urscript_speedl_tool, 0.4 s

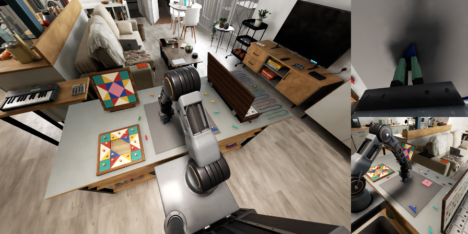R -63 706 494, 0 100 0, 83 0 56, 12. Base. Camera 736, 0 81 59, 100 0 0

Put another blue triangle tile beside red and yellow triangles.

speedl(in_tool([-0.005, -0.035, -0.091, 0.00, 0.00, 0.06]), a=5)
rq_move(255)
set_base([0.000, 0.000, 0.000])
